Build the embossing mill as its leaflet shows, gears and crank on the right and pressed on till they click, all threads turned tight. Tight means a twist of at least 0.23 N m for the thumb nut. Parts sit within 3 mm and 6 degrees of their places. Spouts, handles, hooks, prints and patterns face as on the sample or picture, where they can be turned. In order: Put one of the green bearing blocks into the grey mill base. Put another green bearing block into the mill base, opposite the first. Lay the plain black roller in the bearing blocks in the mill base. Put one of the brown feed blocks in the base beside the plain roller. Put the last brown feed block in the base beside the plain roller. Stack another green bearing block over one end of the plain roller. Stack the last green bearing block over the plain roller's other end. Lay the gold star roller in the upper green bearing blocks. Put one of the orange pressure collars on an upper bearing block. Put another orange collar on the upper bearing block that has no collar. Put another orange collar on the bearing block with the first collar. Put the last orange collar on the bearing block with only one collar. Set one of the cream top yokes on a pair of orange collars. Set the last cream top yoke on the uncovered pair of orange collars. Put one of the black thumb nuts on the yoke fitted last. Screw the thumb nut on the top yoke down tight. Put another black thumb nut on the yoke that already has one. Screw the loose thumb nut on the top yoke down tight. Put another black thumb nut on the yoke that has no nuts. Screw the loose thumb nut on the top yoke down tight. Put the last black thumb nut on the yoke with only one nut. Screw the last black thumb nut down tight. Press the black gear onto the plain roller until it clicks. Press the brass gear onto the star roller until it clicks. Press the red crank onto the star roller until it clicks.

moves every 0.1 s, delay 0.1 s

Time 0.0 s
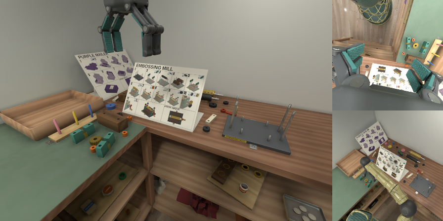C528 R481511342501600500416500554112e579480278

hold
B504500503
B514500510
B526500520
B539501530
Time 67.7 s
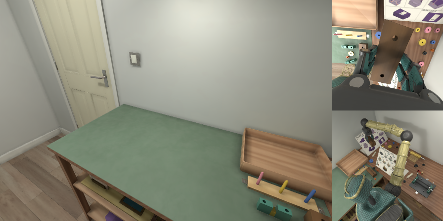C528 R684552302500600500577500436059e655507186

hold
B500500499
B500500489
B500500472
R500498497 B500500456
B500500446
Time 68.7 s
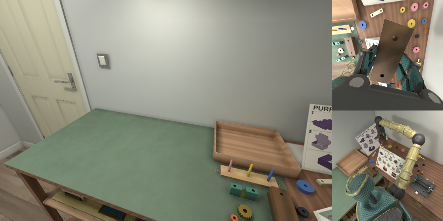C528 R685553302500600501576501436059e655507185

R497499504 B494500488
B488500477
R498497496 B481501464
R499496494 B475501451
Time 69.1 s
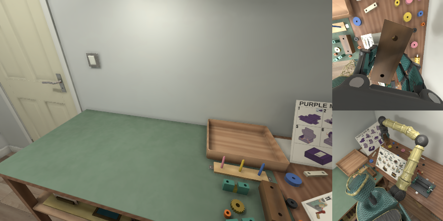C528 R684553302500600499577499436059e654506185

B470502442
R499498499 B466502434
B463502429
B461503426
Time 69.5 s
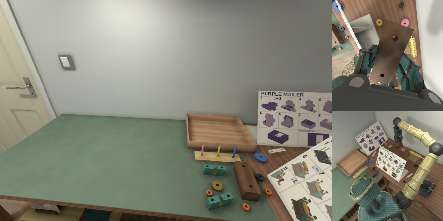C528 R685553301500600500576500436059e652507179

B461503424
B461503427
B464502432
B467502438
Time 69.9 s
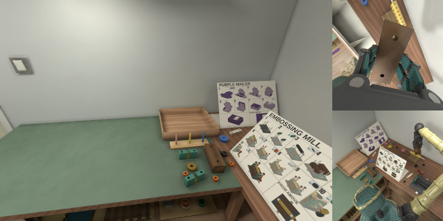C528 R685553301500600501576500436059e653507180

B472502445
R498499502 B477501456
B483501469
R499500504 B490501482
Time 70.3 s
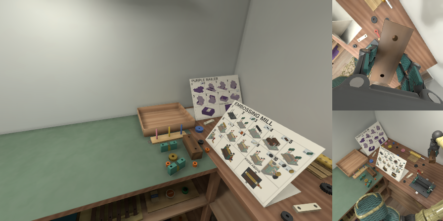C528 R685552302500600501576501436059e655507186

R499500504
R499500505
hold
hold
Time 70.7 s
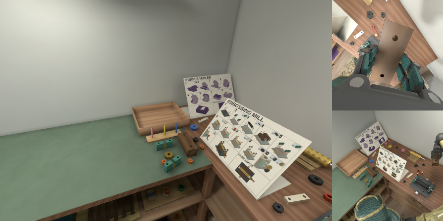C528 R684553302500600500576500436059e655506186

hold
hold
hold
R495501499 B500500500
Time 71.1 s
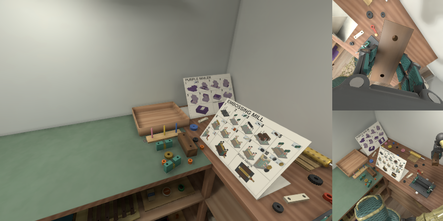C528 R684552302500600500576500436059e655506186

R490503497
R483508494
R476515492
R471524490
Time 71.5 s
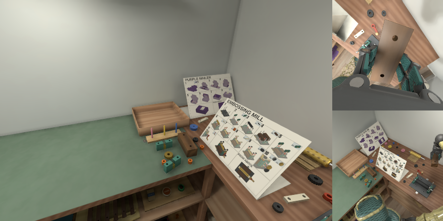C528 R679555300501600500576500436059e655508182

R470531489500498500500
R473535491501494500500
R478536493502489499500
R483536495503481498500
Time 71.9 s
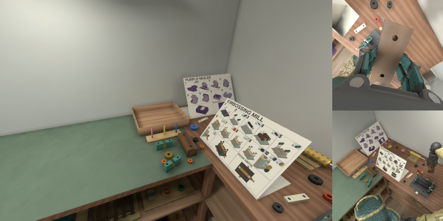C528 R669568297501600501579500439059e657512177

R486537496503475498500
R488538496502472498500
R490540497500471498500
R492540498499470498500
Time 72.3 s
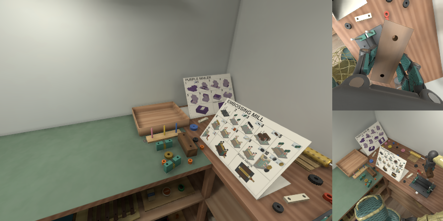C528 R662584295503600506595499469059e661521172

R493540498498470499500
R494539498497472501500
R496537499496475502500
R497531499497480501500
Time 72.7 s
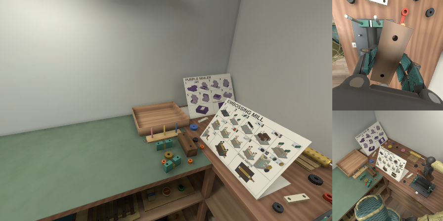C528 R660602294502600504599497512059e665529173

R498524499498486501500
R498515499499493501500
R499508500499498500500
hold
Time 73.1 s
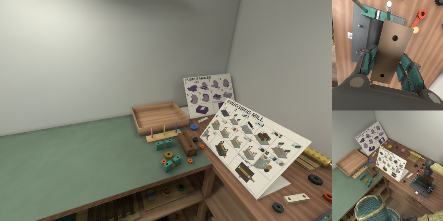C528 R659613293500600500594500534059e667533176

R499500500500500500500
hold
hold
hold
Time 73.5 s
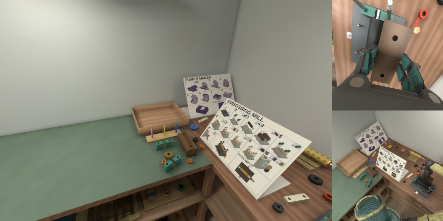C528 R659614293500600500594500534059e668533176

hold
hold
hold
R500501501499500500500
R500503501498499500500
